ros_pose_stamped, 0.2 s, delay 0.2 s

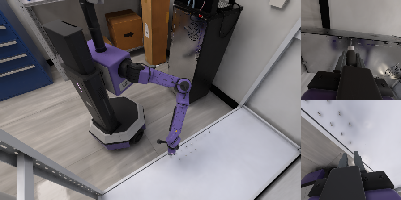R -15 -584 262, 0 0 -100, -84 -54 0, 23. L 585 3 398, 92 -39 0, -3 -8 100, 29. Base. Camera -403 -727 1312, 51 41 -76, 60 -80 -3
right_pose: {position: {x: -0.0148, y: -0.5837, z: 0.2622}, orientation: {x: -0.879, y: 0.477, z: 0.000, w: 0.002}}
right_gripper: {position: 0.0229}
left_pose: {position: {x: 0.5854, y: 0.0029, z: 0.3981}, orientation: {x: 0.606, y: 0.366, z: 0.413, w: 0.573}}
left_gripper: {position: 0.0294}
base: {forward: 0.0000, left: 0.0000, turn_left: 0.000}

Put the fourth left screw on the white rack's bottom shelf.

right_pose: {position: {x: -0.0149, y: -0.5838, z: 0.2621}, orientation: {x: -0.879, y: 0.478, z: 0.000, w: 0.003}}
left_pose: {position: {x: 0.5854, y: 0.0031, z: 0.3976}, orientation: {x: 0.707, y: 0.032, z: 0.637, w: 0.305}}
left_gripper: {position: 0.0197}
